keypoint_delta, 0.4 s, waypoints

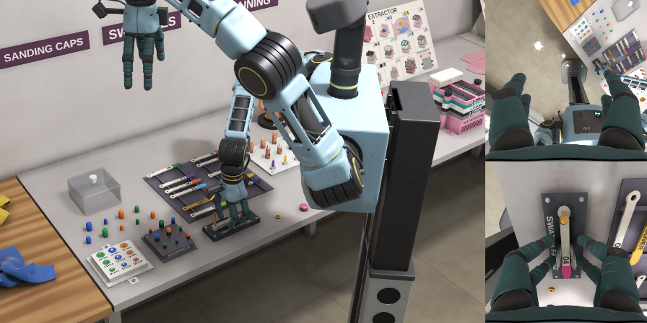R 0 1138 1448, 0 100 1, -57 -1 82, 31, tips 19 -24 131, 19 23 131, -19 23 131, -19 -23 131. L -174 545 1157, 0 100 0, 8 0 100, 112, tips 19 66 131, 19 -66 131, -19 -66 131, -19 66 131. Base. Camera 1168, 2 55 84, 100 -3 0

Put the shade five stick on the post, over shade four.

R500484500502499496497499504i500501500m500501500r500498500 L500500500500500500500500500 B500500500
